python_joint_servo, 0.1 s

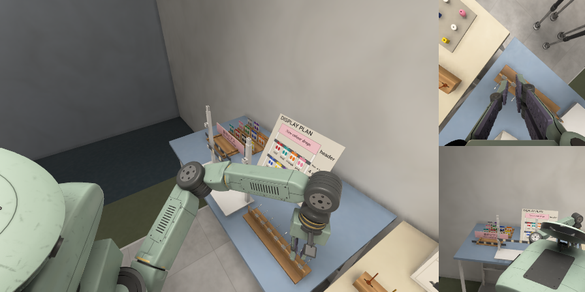R joints -62 108 72 97 64 106 78, 681 70 150, -7 -5 -100, -86 51 4, 14. Torso joints 601. Base. Camera 449 -167 747, 9 80 -60, 98 -16 -7
arm.servo_j([-1.076, 1.880, 1.249, 1.693, 1.124, 1.856, 1.365])
arm.gripper.move(0.014)
torso.move(0.601)
base.move(0.000, 0.000, 0.000)

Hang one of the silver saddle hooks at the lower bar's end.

arm.servo_j([-1.012, 1.855, 1.319, 1.597, 1.144, 1.859, 1.705])
